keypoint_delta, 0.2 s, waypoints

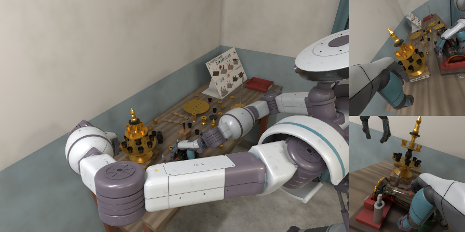R -29 928 943, -30 95 -11, -75 -16 64, 80, tips 21 8 153, 30 108 155, 6 108 154. L -343 780 858, 0 100 0, -20 0 -98, 43, tips 21 -26 153, 30 -89 155, 5 -90 155. Base. Camera 983, -4 56 83, 100 7 0

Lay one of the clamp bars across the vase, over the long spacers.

R500497500503501497497499503t500500500i500500500m500500501 L500500500499500495501500504t500500500i500500500m500500500 B500500500
